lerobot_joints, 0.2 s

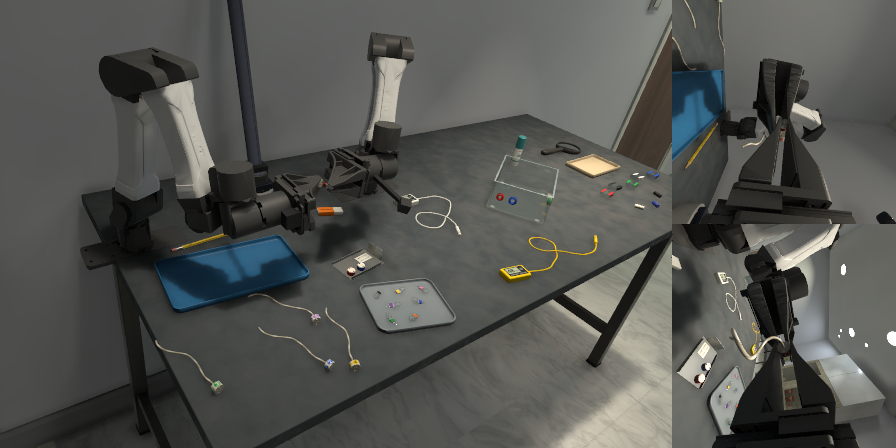R joints 24 6 151 -77 26 98, 266 -17 189, 2 100 8, -1 -8 100, 16. L joints 35 -4 163 -77 39 -85, 293 8 189, 7 -99 9, -3 9 100, 8. Camera 941 -508 634, -65 54 -54, 57 81 12
{"right_j1.pos": 24.5, "right_j2.pos": 6.2, "right_j3.pos": 151.2, "right_j4.pos": -77.4, "right_j5.pos": 26.0, "right_j6.pos": 98.2, "right_grip.pos": 21, "left_j1.pos": 35.3, "left_j2.pos": -4.4, "left_j3.pos": 163.0, "left_j4.pos": -76.8, "left_j5.pos": 39.3, "left_j6.pos": -84.7, "left_grip.pos": 11}

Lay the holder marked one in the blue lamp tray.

{"right_j1.pos": 24.6, "right_j2.pos": 5.9, "right_j3.pos": 151.2, "right_j4.pos": -76.6, "right_j5.pos": 26.1, "right_j6.pos": 98.1, "right_grip.pos": 16, "left_j1.pos": 35.3, "left_j2.pos": -4.2, "left_j3.pos": 163.1, "left_j4.pos": -77.5, "left_j5.pos": 39.3, "left_j6.pos": -84.7, "left_grip.pos": 5}
